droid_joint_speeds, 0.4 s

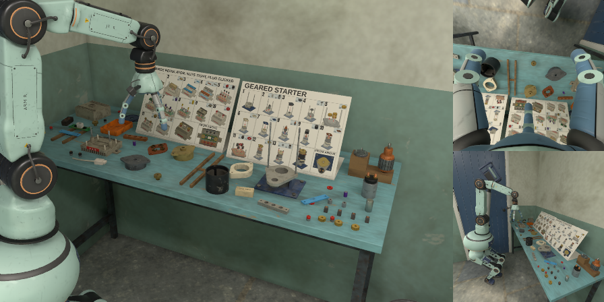R joints -3 -10 109 -1 70 -87, 345 17 267, 0 0 -100, 0 100 0, 142, tips 0 -82 147, 71 41 147, -71 41 147. Torso joints 181. Base. Camera -333 -1087 783, 60 66 -44, 75 -67 1

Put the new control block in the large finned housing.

[0.00, -0.01, 0.01, 0.00, 0.00, 0.00, 0.00, 0.000, 0.000, 0.000, 0.000, 0.000, 0.000, 0.000, 0.000, 0.000, 0.000, 0.166, -0.039, 0.572]
